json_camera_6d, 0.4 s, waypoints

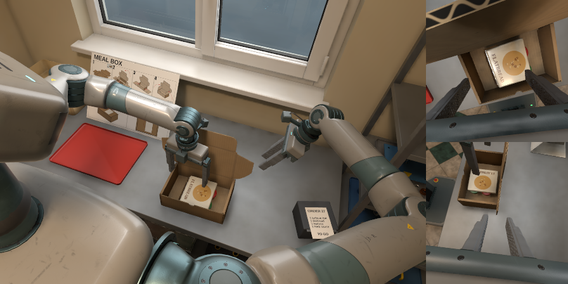R 173 62 973, -51 48 71, 31 -67 68, 40. L -88 117 1029, -5 67 74, 89 37 -28, 122. Base. Camera 968, 5 -68 -73
{"right": {"position": [0.173, 0.062, 0.973], "rotation": [-0.799, -0.569, -0.194, 0.311, -0.668, 0.676], "gripper": 0.040}, "left": {"position": [-0.088, 0.117, 1.029], "rotation": [0.457, -0.643, 0.614, 0.888, 0.368, -0.276], "gripper": 0.122}, "base": [0.000, 0.000, 0.000]}

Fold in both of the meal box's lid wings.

{"right": {"position": [0.173, 0.062, 0.973], "rotation": [-0.800, -0.568, -0.193, 0.311, -0.668, 0.677], "gripper": 0.040}, "left": {"position": [-0.163, 0.044, 0.997], "rotation": [0.825, -0.418, 0.381, 0.565, 0.605, -0.561], "gripper": 0.122}, "base": [0.000, 0.000, 0.000]}
